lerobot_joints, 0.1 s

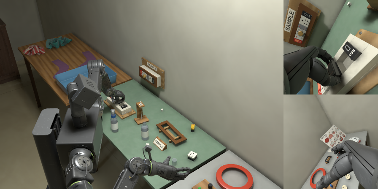R joints 57 75 -34 139 49 -65 133, 494 -213 405, 58 72 -37, 75 -65 -9, 81, tips 13 -10 103, 18 89 104, 3 90 105, -11 90 102, -24 88 86. L joints 4 114 -89 91 125 23 -4, 156 740 67, -12 30 -95, -83 -56 -7, 41, tips 12 -12 105, 20 -65 106, 5 -66 106, -9 -36 47, -18 -35 42. Torso joints 708. Base. Camera 384 -1130 1378, -3 83 -56, 100 1 -4
{"right_j1.pos": 56.9, "right_j2.pos": 75.4, "right_j3.pos": -34.5, "right_j4.pos": 138.7, "right_j5.pos": 49.3, "right_j6.pos": -64.5, "right_j7.pos": 133.5, "right_grip.pos": 100, "right_thumb_x.pos": 12.5, "right_thumb_y.pos": -10.4, "right_thumb_z.pos": 103.3, "right_index_x.pos": 17.8, "right_index_y.pos": 89.0, "right_index_z.pos": 104.3, "right_middle_x.pos": 3.3, "right_middle_y.pos": 89.6, "right_middle_z.pos": 105.3, "right_ring_x.pos": -10.5, "right_ring_y.pos": 89.9, "right_ring_z.pos": 102.2, "right_little_x.pos": -23.6, "right_little_y.pos": 87.9, "right_little_z.pos": 85.7, "left_j1.pos": 4.4, "left_j2.pos": 114.0, "left_j3.pos": -88.8, "left_j4.pos": 90.6, "left_j5.pos": 125.2, "left_j6.pos": 23.4, "left_j7.pos": -4.1, "left_grip.pos": 51, "left_thumb_x.pos": 11.5, "left_thumb_y.pos": -12.0, "left_thumb_z.pos": 104.7, "left_index_x.pos": 19.5, "left_index_y.pos": -65.5, "left_index_z.pos": 105.5, "left_middle_x.pos": 5.0, "left_middle_y.pos": -65.8, "left_middle_z.pos": 105.7, "left_ring_x.pos": -8.9, "left_ring_y.pos": -36.4, "left_ring_z.pos": 46.9, "left_little_x.pos": -18.5, "left_little_y.pos": -35.0, "left_little_z.pos": 42.5, "t1.pos": 707.8, "forward.pos": 0.0, "left.pos": 0.0, "turn_left.pos": 0.0}

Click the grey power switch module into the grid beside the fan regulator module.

{"right_j1.pos": 57.0, "right_j2.pos": 75.3, "right_j3.pos": -34.5, "right_j4.pos": 138.7, "right_j5.pos": 49.4, "right_j6.pos": -64.6, "right_j7.pos": 133.5, "right_grip.pos": 100, "right_thumb_x.pos": 12.5, "right_thumb_y.pos": -10.3, "right_thumb_z.pos": 103.3, "right_index_x.pos": 17.8, "right_index_y.pos": 89.0, "right_index_z.pos": 104.3, "right_middle_x.pos": 3.3, "right_middle_y.pos": 89.6, "right_middle_z.pos": 105.3, "right_ring_x.pos": -10.6, "right_ring_y.pos": 89.9, "right_ring_z.pos": 102.2, "right_little_x.pos": -23.6, "right_little_y.pos": 87.8, "right_little_z.pos": 85.8, "left_j1.pos": 4.5, "left_j2.pos": 114.0, "left_j3.pos": -88.8, "left_j4.pos": 90.7, "left_j5.pos": 125.0, "left_j6.pos": 23.4, "left_j7.pos": -3.9, "left_grip.pos": 53, "left_thumb_x.pos": 11.5, "left_thumb_y.pos": -11.7, "left_thumb_z.pos": 104.5, "left_index_x.pos": 19.5, "left_index_y.pos": -66.2, "left_index_z.pos": 105.4, "left_middle_x.pos": 4.5, "left_middle_y.pos": -66.5, "left_middle_z.pos": 105.5, "left_ring_x.pos": -9.0, "left_ring_y.pos": -36.6, "left_ring_z.pos": 46.8, "left_little_x.pos": -18.2, "left_little_y.pos": -35.0, "left_little_z.pos": 42.4, "t1.pos": 707.6, "forward.pos": 0.0, "left.pos": 0.1, "turn_left.pos": 0.0}
